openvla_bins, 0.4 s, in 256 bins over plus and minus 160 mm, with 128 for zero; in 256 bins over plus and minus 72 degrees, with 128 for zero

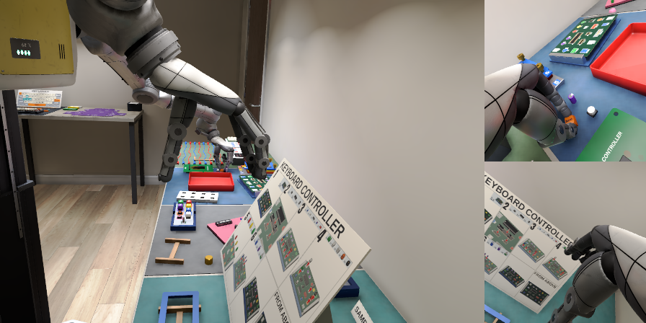R -42 9 446, -1 96 29, 98 -5 19, 104, tips 9 -10 133, 25 112 135, 7 113 135, -11 113 131. L -91 30 1523, -7 99 8, -94 -9 33, 3, tips 16 -36 134, 17 -63 135, 7 -47 78, -11 -43 69. Base. Camera 480, 6 -96 -28

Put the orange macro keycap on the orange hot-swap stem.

128 128 128 128 128 128 255 128 128 128 128 128 128 128 128 128 128 128 128 128 123 126 128 128 128 0 128 128 128 128 128 128 128 128 125 128 128 126 128 128 128
